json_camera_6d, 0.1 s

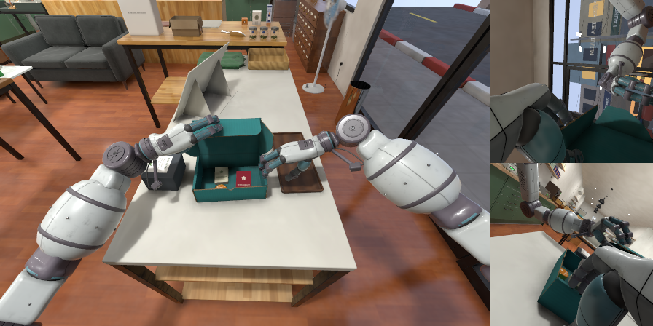R 109 39 644, -37 60 71, -93 -19 -32, 70, tips 21 13 153, 30 103 154, 6 103 154. L -103 -101 593, 66 -38 65, -60 25 76, 33, tips 22 -34 152, 29 -89 154, 6 -86 154. Base. Head 0 47. Camera 1374, 0 -68 -73
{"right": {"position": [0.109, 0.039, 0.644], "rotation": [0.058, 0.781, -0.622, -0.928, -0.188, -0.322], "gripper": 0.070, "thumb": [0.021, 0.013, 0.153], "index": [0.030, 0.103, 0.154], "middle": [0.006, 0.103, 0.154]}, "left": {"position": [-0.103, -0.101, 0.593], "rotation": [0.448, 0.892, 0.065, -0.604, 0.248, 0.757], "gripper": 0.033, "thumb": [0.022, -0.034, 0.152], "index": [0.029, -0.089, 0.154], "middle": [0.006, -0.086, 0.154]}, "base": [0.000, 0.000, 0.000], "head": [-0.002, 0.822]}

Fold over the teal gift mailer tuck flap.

{"right": {"position": [0.110, 0.043, 0.648], "rotation": [0.062, 0.776, -0.628, -0.935, -0.175, -0.309], "gripper": 0.067, "thumb": [0.021, 0.013, 0.154], "index": [0.030, 0.103, 0.154], "middle": [0.007, 0.099, 0.155]}, "left": {"position": [-0.102, -0.102, 0.592], "rotation": [0.443, 0.894, 0.064, -0.609, 0.248, 0.754], "gripper": 0.029, "thumb": [0.022, -0.035, 0.152], "index": [0.030, -0.086, 0.154], "middle": [0.006, -0.086, 0.154]}, "base": [0.000, 0.000, 0.000], "head": [-0.004, 0.821]}
